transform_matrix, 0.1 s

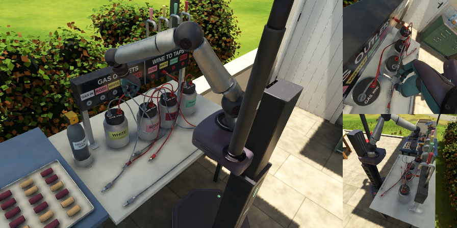R 527 214 344, 9 19 -98, -13 -97 -20, 10, tips 15 34 124, 24 61 125, 5 58 125, -10 43 56, -22 42 51. Base. Camera -287 766 993, 53 -57 -62, -70 -71 5
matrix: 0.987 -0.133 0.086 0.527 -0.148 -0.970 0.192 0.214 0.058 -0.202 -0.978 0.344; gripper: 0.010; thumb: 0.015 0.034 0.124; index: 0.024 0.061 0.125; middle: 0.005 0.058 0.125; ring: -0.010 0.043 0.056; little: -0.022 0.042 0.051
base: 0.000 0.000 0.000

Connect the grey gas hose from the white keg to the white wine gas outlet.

matrix: 0.997 -0.039 0.072 0.558 -0.053 -0.977 0.205 0.223 0.062 -0.208 -0.976 0.306; gripper: 0.000; thumb: 0.018 0.060 0.113; index: 0.022 0.048 0.121; middle: 0.005 0.045 0.119; little: -0.021 0.041 0.051
